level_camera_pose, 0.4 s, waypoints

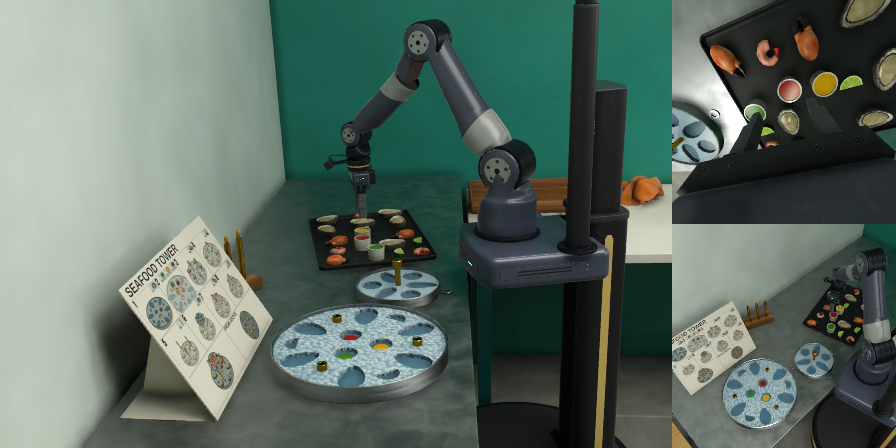R 30 634 2011, 0 100 -1, -8 1 100, 64. Base. Camera 761, -2 32 95, 100 7 0
R507659753500600499492501600064 B500500500

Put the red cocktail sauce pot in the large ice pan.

R507677756500600500492500600064
